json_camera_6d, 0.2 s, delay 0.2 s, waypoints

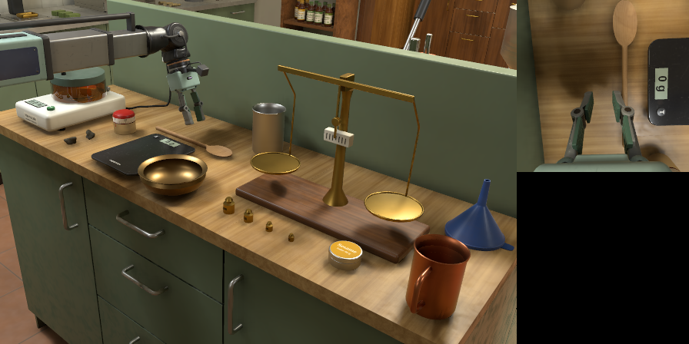R -181 -153 1486, 25 95 19, -64 32 -70, 32. Base. Camera 567, 3 -90 -43
{"arm": {"position": [-0.181, -0.153, 1.486], "rotation": [0.723, -0.053, -0.689, -0.643, 0.316, -0.698], "gripper": 0.032}, "base": [0.000, 0.000, 0.000]}

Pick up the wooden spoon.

{"arm": {"position": [-0.189, -0.135, 1.457], "rotation": [0.708, -0.051, -0.704, -0.658, 0.314, -0.685], "gripper": 0.032}, "base": [0.000, 0.001, 0.000]}
